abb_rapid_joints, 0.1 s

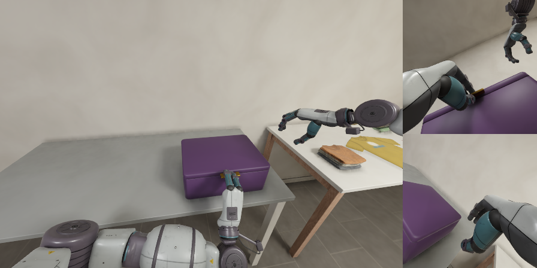R joints 105 88 -73 107 103 -32 -15, 728 -473 1064, 37 18 -91, 81 41 41, 60, tips 21 18 153, 30 98 155, 6 99 155. L joints 85 16 -104 108 -74 -96 98, 632 -181 942, 99 -16 -5, -5 0 -100, 1, tips 22 -47 152, 30 -68 155, 6 -69 154. Torso joints 405. Base. Head -8 30. Camera 236 -12 1381, 86 -12 -50, -14 -99 0
T_ROB_R: MoveAbsJ [105.2,87.8,-73.5,106.8,103.0,-31.6,-14.8], vmax, fine, tool0;
T_ROB_R: g_MoveTo 60.4;
T_ROB_R: Set_thumb [21.4,17.7,153.3];
T_ROB_R: Set_index [30.1,98.4,154.7];
T_ROB_R: Set_middle [5.6,98.7,154.6];
T_ROB_L: MoveAbsJ [84.7,15.6,-103.7,108.0,-73.6,-95.8,97.8], vmax, fine, tool0;
T_ROB_L: g_MoveTo 0.5;
T_ROB_L: Set_thumb [22.3,-47.3,152.1];
T_ROB_L: Set_index [30.3,-67.9,154.9];
T_ROB_L: Set_middle [6.0,-68.6,154.4];
Set_torso [404.9];
Set_base [0.0,0.0,0.0];
Set_head [-7.9,30.0];

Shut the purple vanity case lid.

T_ROB_R: g_MoveTo 74.5;
T_ROB_R: Set_thumb [21.4,8.7,153.3];
T_ROB_R: Set_index [30.1,106.4,154.7];
T_ROB_R: Set_middle [5.6,106.7,154.6];
T_ROB_L: MoveAbsJ [84.7,15.6,-103.7,108.1,-73.5,-95.7,97.8], vmax, fine, tool0;
T_ROB_L: g_MoveTo 0.0;
T_ROB_L: Set_thumb [22.4,-46.3,152.1];
T_ROB_L: Set_index [30.3,-68.9,154.9];
T_ROB_L: Set_middle [6.0,-69.6,154.4];
Set_base [0.0,0.1,0.0];
Set_head [-8.0,30.0];
